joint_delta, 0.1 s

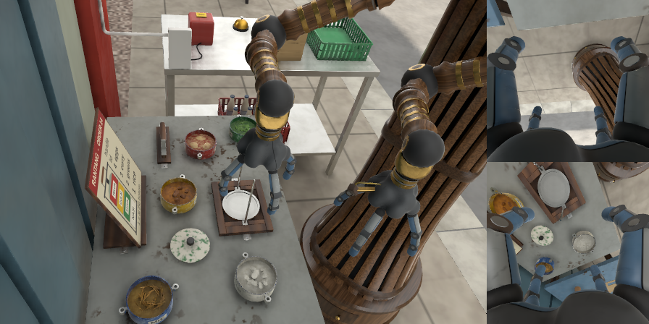R joints 59 58 -87 106 59 -102 -20, 633 -294 273, -1 0 -100, 44 90 -1, 166, tips 0 -93 179, 93 0 179, 0 93 179, -93 0 179. L joints -93 53 95 118 -54 -103 68, 498 8 249, 0 0 -100, 0 -100 0, 195, tips 0 110 179, 110 0 179, 0 -110 179, -110 0 179. Torso joints 520. Base. Camera 1233 44 1032, -59 -39 -71, -64 75 13

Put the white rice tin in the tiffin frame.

R413485540438477503629487t500504501i485500501m500485501r515500501 L499500501499501501501500 T501 B500500500
